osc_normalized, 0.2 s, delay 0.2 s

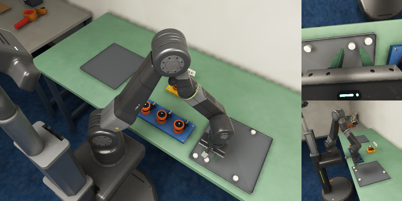R 280 -388 56, 0 1 -100, 2 100 1, 41. Base. Camera -233 -420 982, 52 35 -78, 57 -82 1

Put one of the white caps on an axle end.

[0.000, -0.001, -0.098, 0.000, 0.000, 0.000, 0.26, 0.000, 0.000, 0.000]
